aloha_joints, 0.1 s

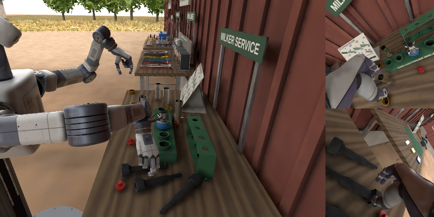R joints 105 28 -117 96 -96 103 -40, 540 -218 100, -11 -2 -99, 19 -98 0, 36, tips 15 21 125, 24 72 126, 6 72 125, -10 40 66, -22 39 59. L joints 75 53 -29 113 68 -113 38, 505 304 338, 0 0 -100, -100 2 0, 24, tips 15 -20 124, 15 -74 126, 6 -43 74, -10 -41 66, -21 -39 60. Torso joints 589. Base. Camera 434 -817 641, 23 87 -43, 97 -24 1
[1.302, 0.933, -0.500, 1.966, 1.191, -1.966, 0.663, 0.25, 0.015, -0.020, 0.124, 0.015, -0.074, 0.126, 0.006, -0.043, 0.074, -0.010, -0.041, 0.066, -0.021, -0.039, 0.060, 1.841, 0.496, -2.042, 1.675, -1.676, 1.790, -0.691, 0.38, 0.015, 0.021, 0.125, 0.024, 0.072, 0.126, 0.006, 0.072, 0.125, -0.010, 0.040, 0.066, -0.022, 0.039, 0.059, 0.589, 0.000, 0.000, 0.000]

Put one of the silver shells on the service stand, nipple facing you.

[1.299, 0.934, -0.500, 1.962, 1.189, -1.963, 0.659, 0.25, 0.016, -0.020, 0.124, 0.015, -0.073, 0.126, 0.006, -0.043, 0.075, -0.010, -0.041, 0.066, -0.021, -0.039, 0.060, 1.839, 0.492, -2.041, 1.670, -1.675, 1.790, -0.692, 0.38, 0.015, 0.021, 0.124, 0.024, 0.072, 0.126, 0.006, 0.072, 0.125, -0.010, 0.040, 0.066, -0.021, 0.039, 0.059, 0.589, 0.002, 0.009, -0.029]
